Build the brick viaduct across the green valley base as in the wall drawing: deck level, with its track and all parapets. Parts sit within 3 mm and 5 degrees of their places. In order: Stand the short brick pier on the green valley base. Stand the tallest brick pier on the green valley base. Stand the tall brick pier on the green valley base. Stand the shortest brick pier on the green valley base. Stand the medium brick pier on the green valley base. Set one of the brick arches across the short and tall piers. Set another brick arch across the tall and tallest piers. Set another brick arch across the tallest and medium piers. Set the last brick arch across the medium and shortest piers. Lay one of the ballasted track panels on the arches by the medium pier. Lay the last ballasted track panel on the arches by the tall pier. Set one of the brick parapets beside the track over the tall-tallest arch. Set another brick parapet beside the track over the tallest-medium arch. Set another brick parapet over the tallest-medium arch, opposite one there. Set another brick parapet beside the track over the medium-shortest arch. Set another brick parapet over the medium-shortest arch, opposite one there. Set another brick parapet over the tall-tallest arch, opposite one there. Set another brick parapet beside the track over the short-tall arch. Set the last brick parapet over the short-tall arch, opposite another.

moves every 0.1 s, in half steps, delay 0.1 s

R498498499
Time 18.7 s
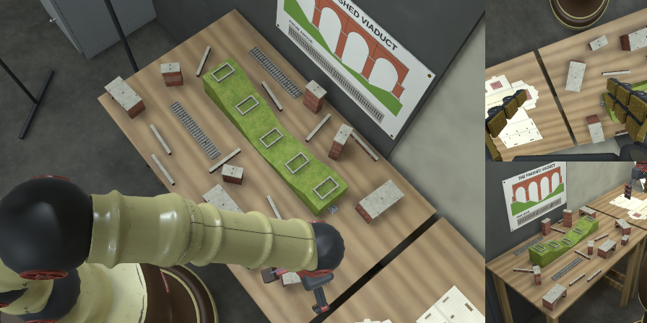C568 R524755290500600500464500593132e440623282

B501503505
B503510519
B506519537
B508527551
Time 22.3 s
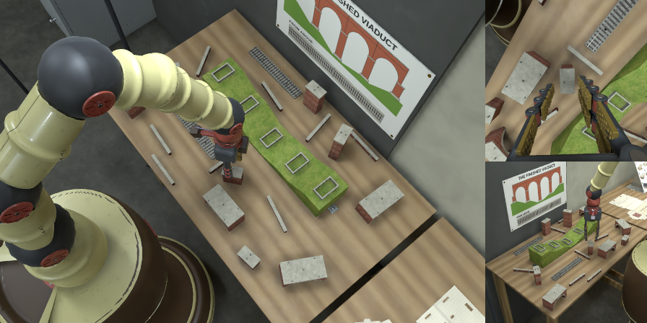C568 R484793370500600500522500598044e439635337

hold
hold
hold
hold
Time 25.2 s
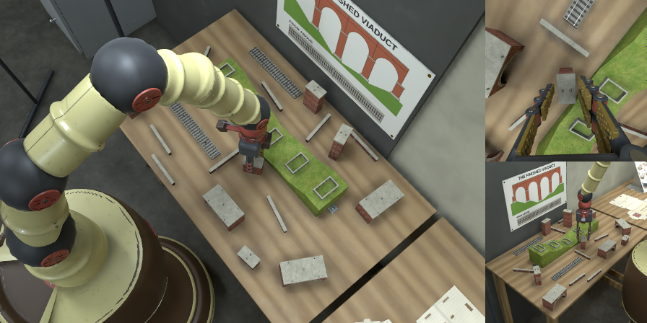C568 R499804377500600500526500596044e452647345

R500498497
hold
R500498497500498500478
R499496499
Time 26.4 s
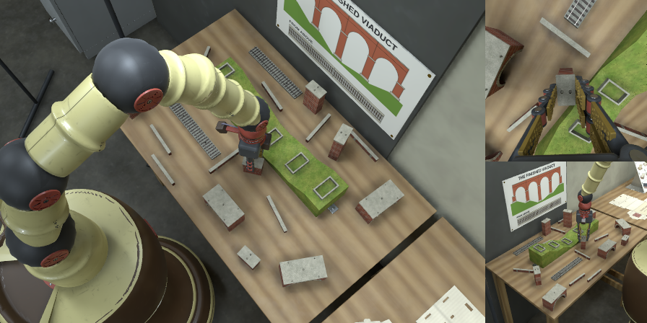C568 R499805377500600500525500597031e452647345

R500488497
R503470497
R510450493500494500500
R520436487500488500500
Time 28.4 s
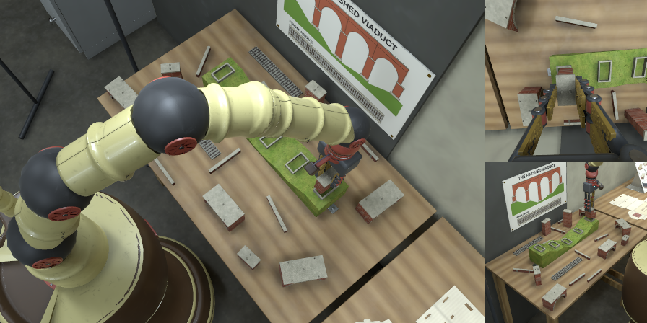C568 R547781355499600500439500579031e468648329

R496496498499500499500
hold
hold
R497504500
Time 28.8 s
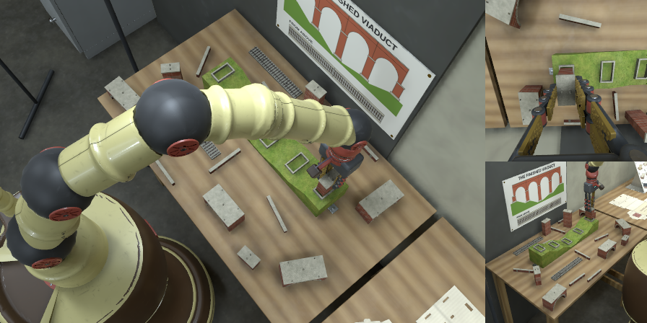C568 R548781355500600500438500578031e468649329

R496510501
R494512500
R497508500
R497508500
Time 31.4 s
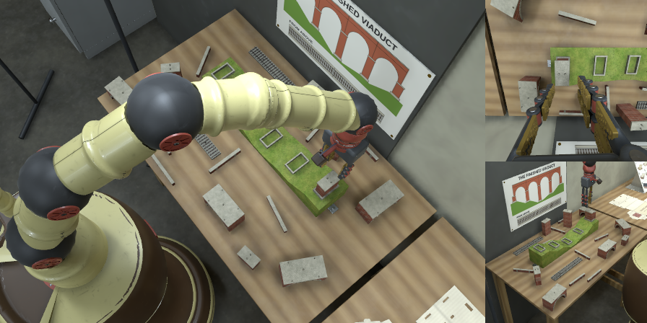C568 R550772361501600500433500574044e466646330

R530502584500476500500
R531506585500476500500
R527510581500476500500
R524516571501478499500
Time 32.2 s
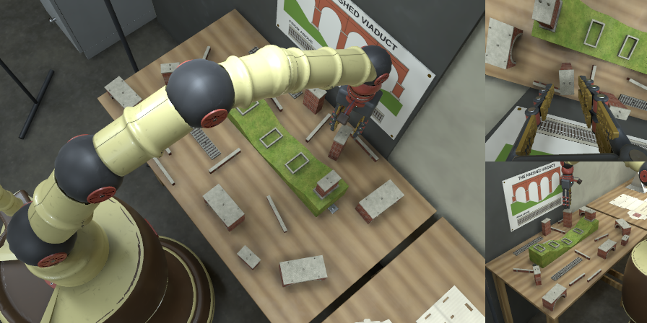C568 R561778390500600499415500552045e475663346

R499498499501500499500
hold
R497498500
hold
hold
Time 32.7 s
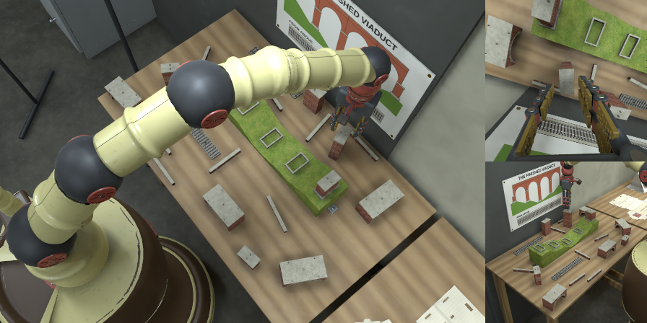C568 R561778390500600500415500552045e476663346

R494496500
hold
hold
hold
R499512499
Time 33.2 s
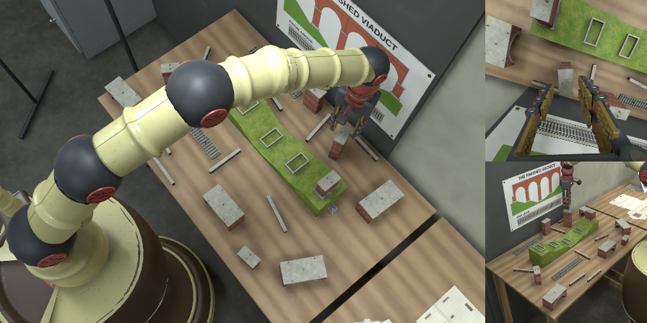C568 R560778390501600500415500552045e475663346

R499528499500502500500
R499540499
R499542499
R497532500
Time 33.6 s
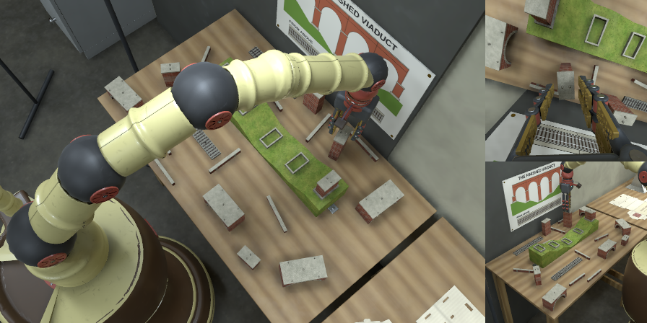C568 R561785390500600500415500553045e477666347

R496518498
R497504500
hold
R499496499
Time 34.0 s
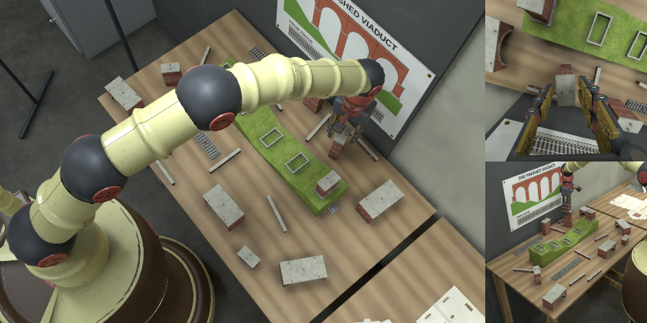C568 R561789390500600500415500553045e478669348

R499498499500500500477
hold
hold
hold
hold
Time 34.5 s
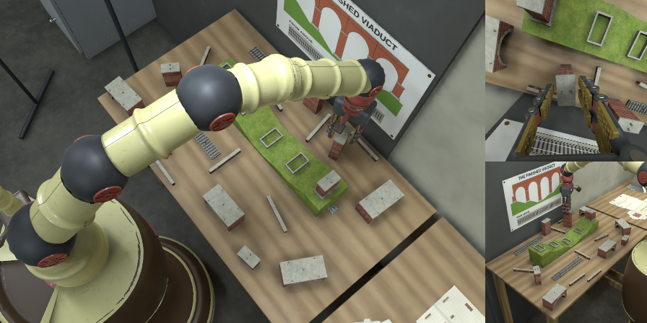C568 R561790390500600500415500553045e478669348

hold
hold
hold
hold
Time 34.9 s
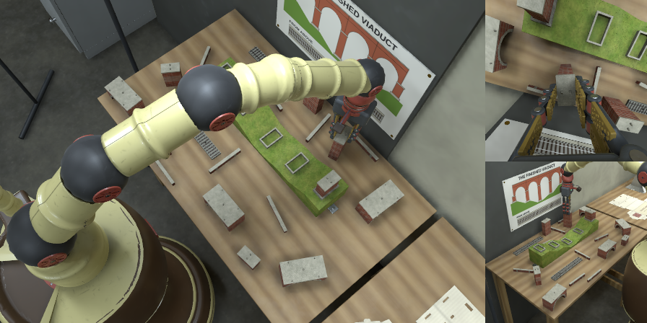C568 R561790390500600500415500553031e478669348

hold
R496492498
R494478500
R489460502501502499500
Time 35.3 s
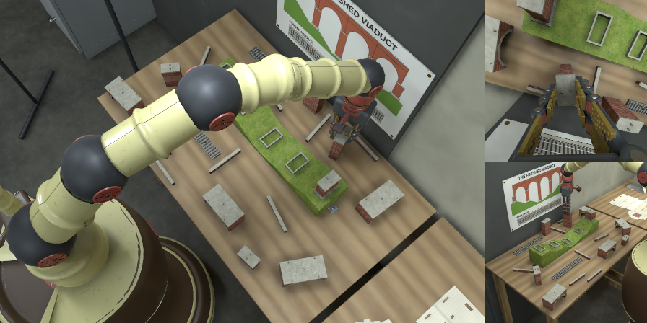C568 R561789390500600500415500553031e478669348

R470440506501506499500
R451426509500510500500
R433430515499512501500
R417448519499516501500
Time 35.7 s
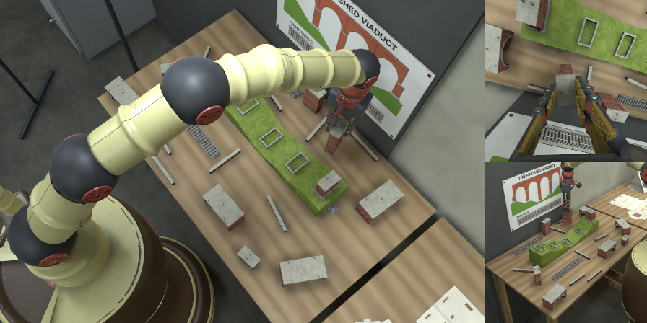C568 R555779391501600501417501556031e472659346

R406472521499520501500
R398488522500522503500
R394504523500522503500
R398512522501520501500
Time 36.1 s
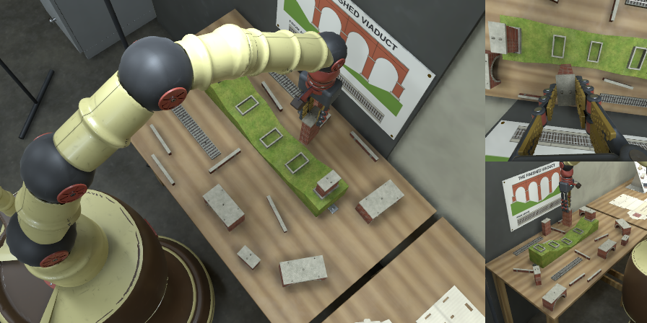C568 R535772396501600500426501568031e459647347

R409522518501518501500
R424528515500516503500
R449528509500510503500
R473526503
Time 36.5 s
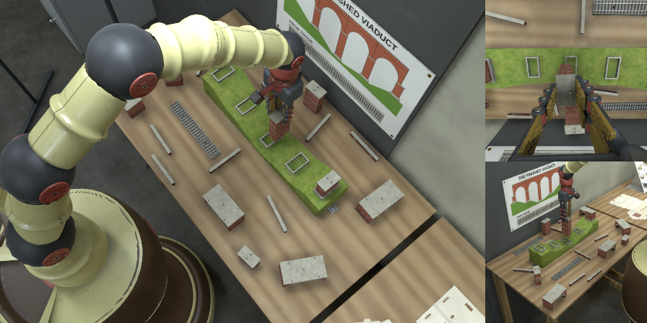C568 R516777400501600500436500577031e450643349

R490514498501502501500
hold
hold
hold
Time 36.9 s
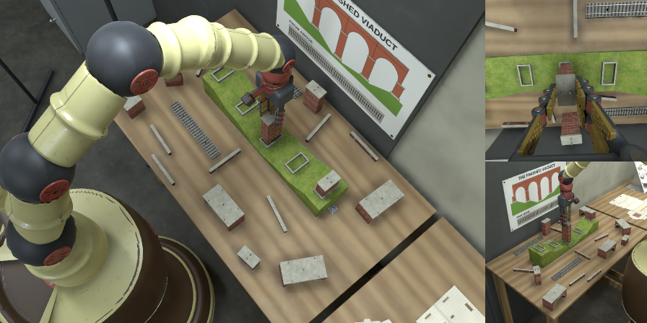C568 R512782401500600500438500579031e450644350

hold
hold
hold
R502496496
hold
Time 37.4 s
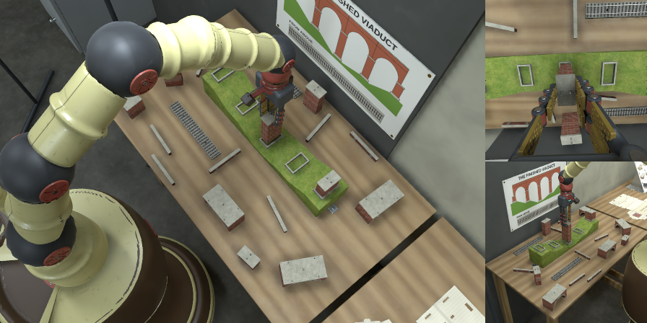C568 R512781401500600500438500579031e450644350

hold
R500494497
hold
R499498499
R499506499
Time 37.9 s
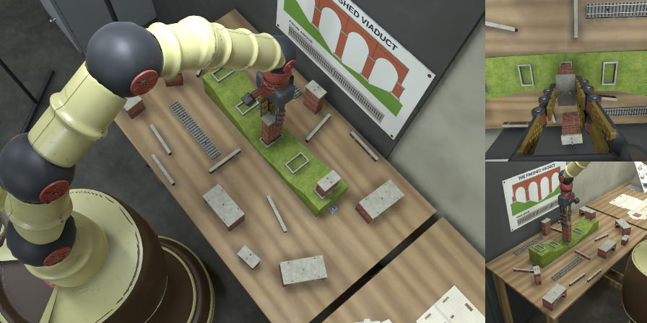C568 R512781401500600500438500579031e450644350

R497512497
R499510496
R499508496
R500508497
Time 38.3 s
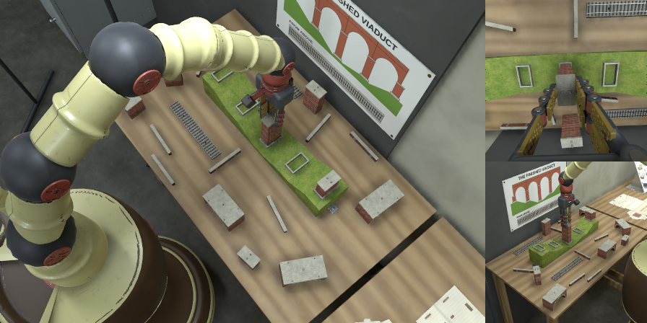C568 R512784401500600500438500579031e451645351

R500510497
R500508497
R500502497
hold
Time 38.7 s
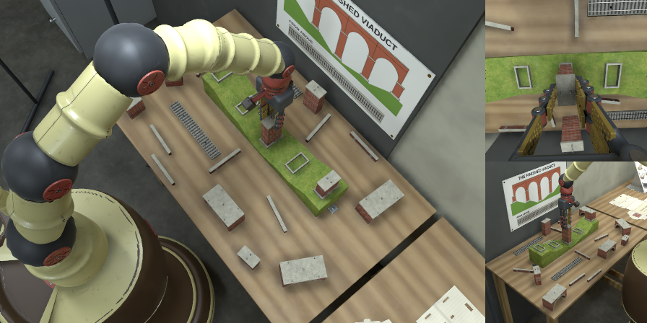C568 R512787401500600500438500579031e452647351

hold
R499498499500500500511
hold
hold
hold
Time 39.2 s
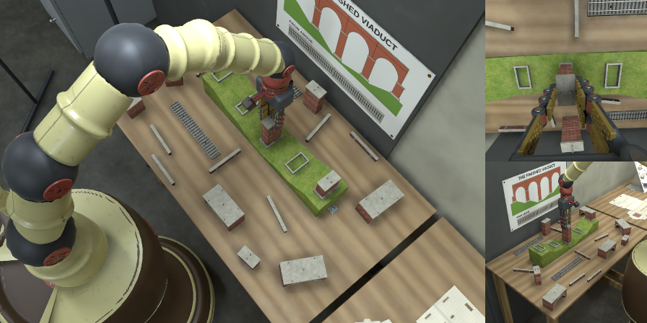C568 R512787401500600500438500579031e452647352

R499498496
hold
hold
hold
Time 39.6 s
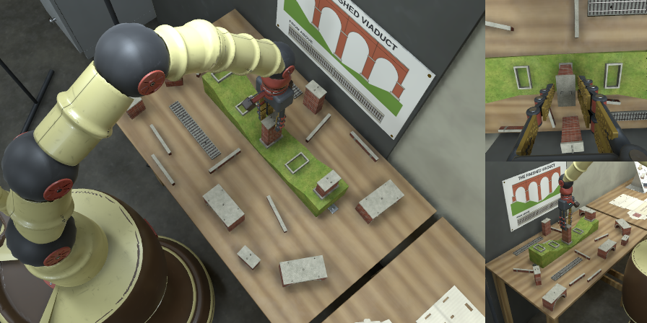C568 R512787401500600500438500579042e452647352

R499488499
R499472499
R504454502
R512442508
R526446520501498499528
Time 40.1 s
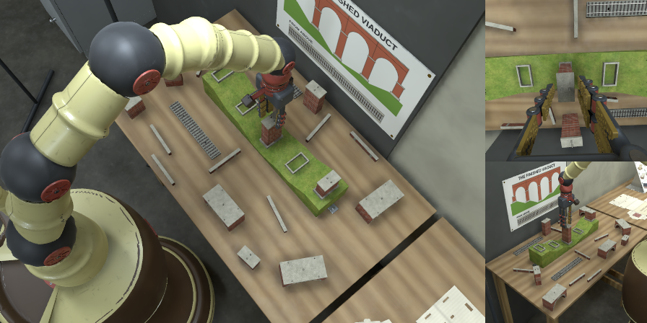C568 R513782401500600500438500579042e450644350

R544462533
R559484547500496500500
R570500556501496499500
R571512557500496497500
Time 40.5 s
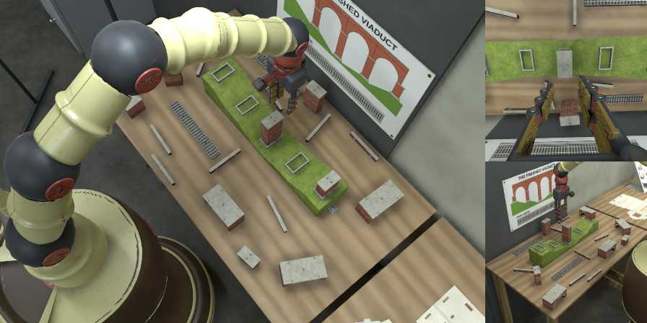C568 R521774408501600501437500577042e453646353

R570518556502496496500
R567522553503496497500
R561524550503496497500
R552524539503496497500
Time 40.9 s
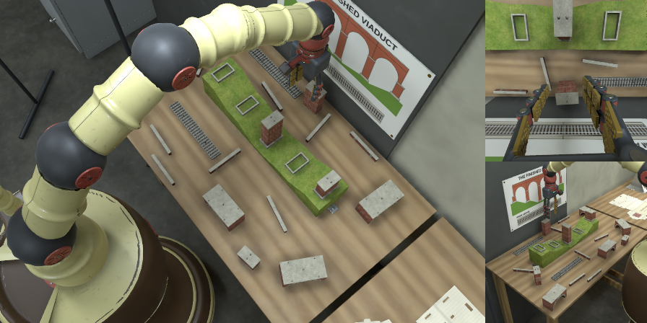C568 R536778422501600501434500576067e463660361

R536520527
R521510514503498497500
R507500505
R500496497
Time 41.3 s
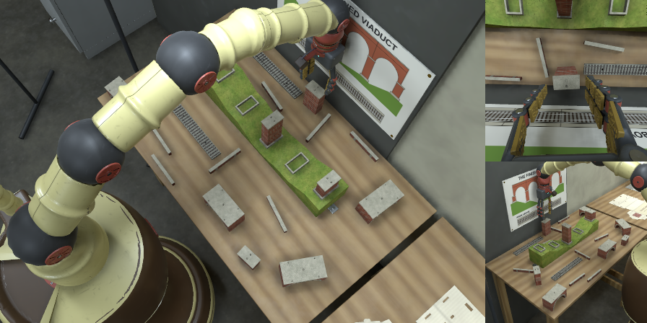C568 R545783429502600502433500574070e469671366

hold
hold
R500512497
R497528497
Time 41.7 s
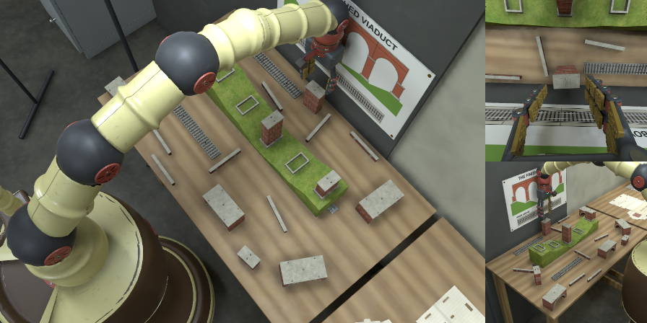C568 R545783429502600502433500574070e469671366

R497542497
R500542497
R500532497
R499518496
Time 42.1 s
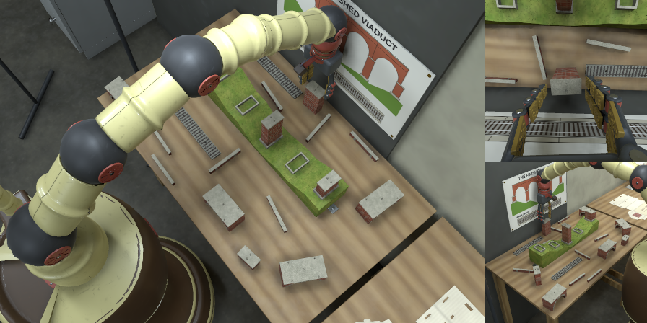C568 R545791429502600502433500574070e470675367

R496508496
hold
hold
R500496497500500500478
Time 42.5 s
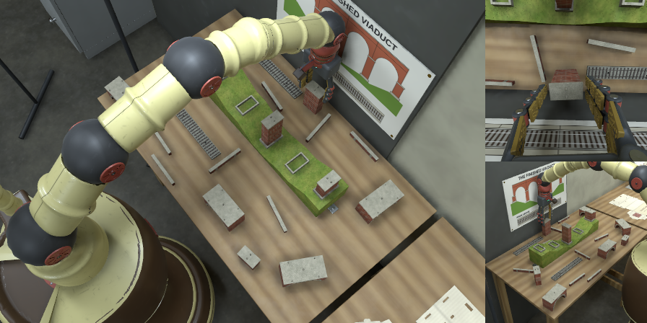C568 R545795429503600502433500574070e470677367

hold
hold
hold
hold
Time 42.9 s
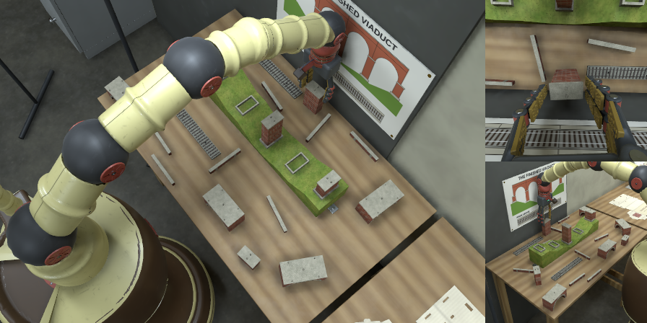C568 R545795429502600502433500574067e471677367

hold
hold
hold
hold
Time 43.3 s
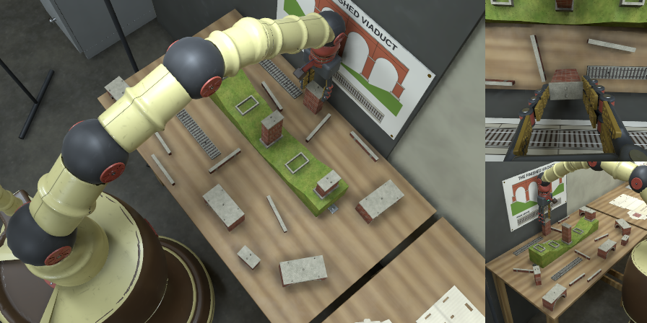C568 R545794429503600502433500574057e471677367

hold
R500494497
R499482496500498500500
R498466491500494500500
R494452481501488499500
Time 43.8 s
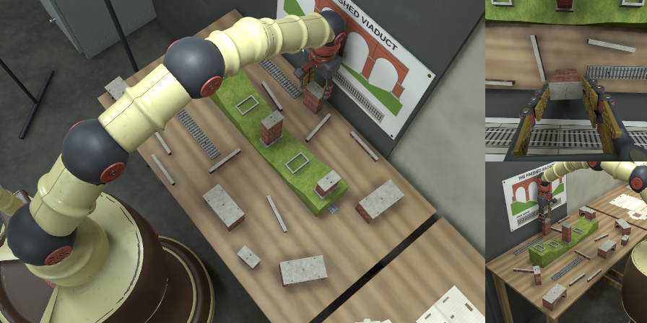C568 R545794429502600502432500573057e470676367

R490448471500480500500
R488454463500472500500
R488464457500466500500
R488472454499464501500
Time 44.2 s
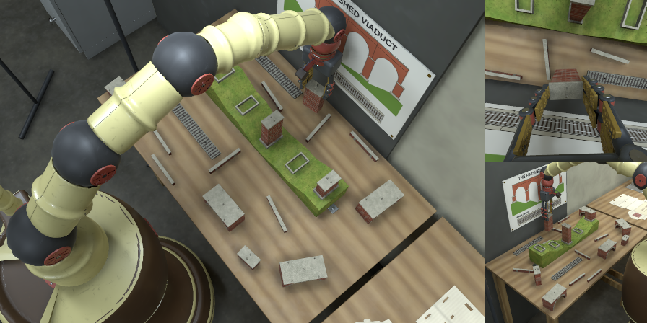C568 R543784423503600503422501563057e467667363

R487476453499464501500
R485480454499464501500
R487478455500462500500
R487478455500462500500
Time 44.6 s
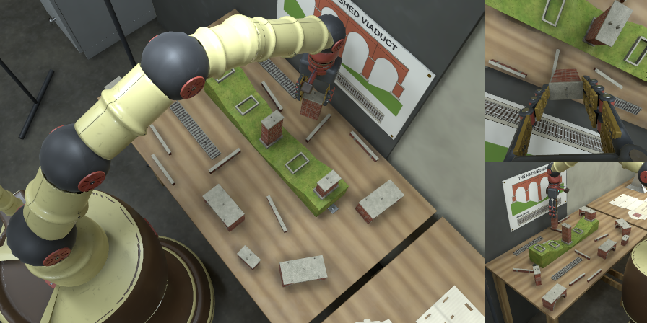C568 R541780414502600503408501539057e465659357

R487480453499464501500
R485480454499464501500
R487478455500464500500
R485482454500464500500
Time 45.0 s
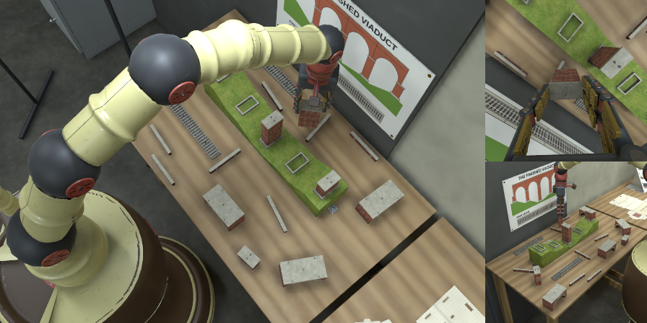C568 R538776404501600503401501512057e462653351

R485486454500464500500
R485490454499462501500
R485494454499462501500
R485500454500464500500
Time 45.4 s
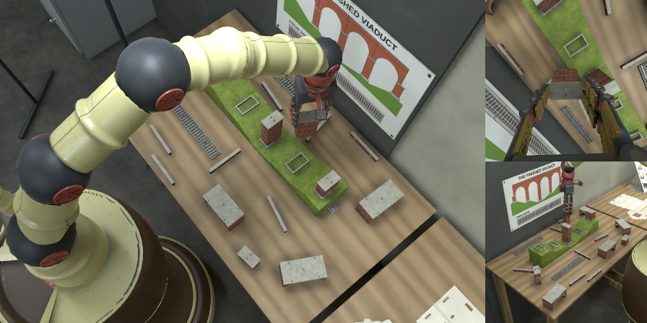C568 R535774395500600504401501483057e460648345

R487502455500464500500
R485504454499464501500
R487504455500464500500
R486512461499468499500
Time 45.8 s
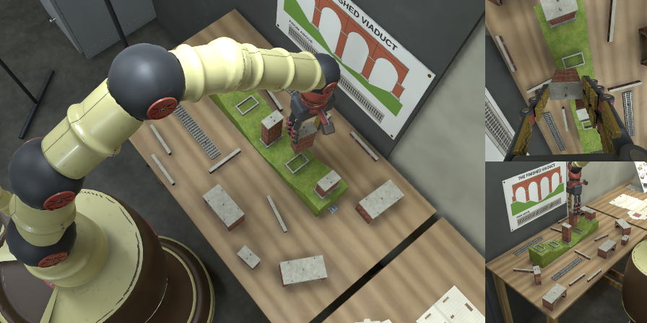C568 R533775385499600503410501457057e458645341

R489518467499474499500
R491522478500484500500
R495520488500490500500
R497512494
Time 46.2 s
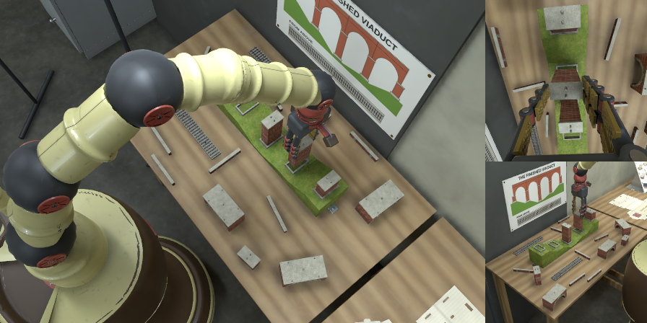C568 R531779378499600503420501440057e458645338

R497502497
hold
hold
hold
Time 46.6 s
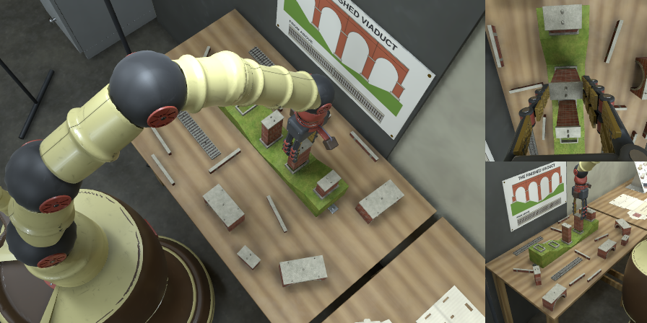C568 R530782378499600503421501438057e459645338

hold
R499496501
hold
hold
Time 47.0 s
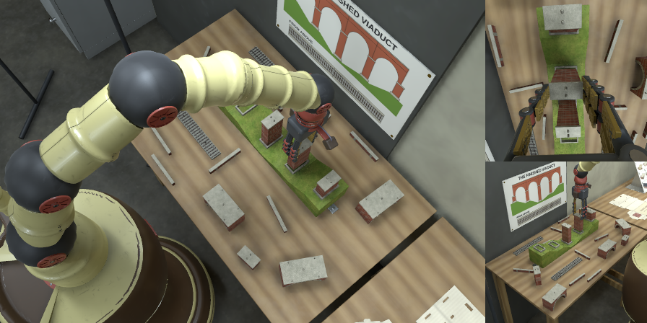C568 R530782378499600503421501438057e459646338

hold
R499502499
R497510500499500499500
R497512500
R499508499
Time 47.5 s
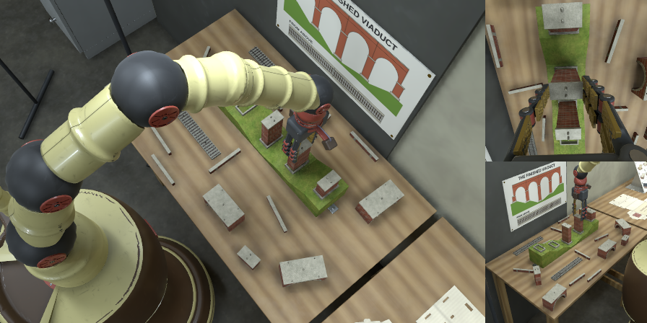C568 R530784378500600502421501438057e459646339

R499506499
R497508497
R499508499
R499506499
